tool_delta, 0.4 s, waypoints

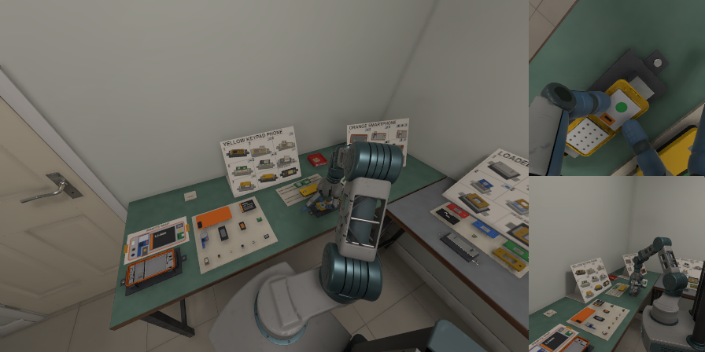R 295 685 544, 0 100 0, -41 0 91, 24, tips 0 -22 157, 121 0 141, 0 21 157, -121 0 141. Base. Camera 1556, 0 68 73, 100 0 0

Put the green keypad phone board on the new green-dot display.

R500543470500500499501t500500501i503500497m500501500r497500497 B500500500
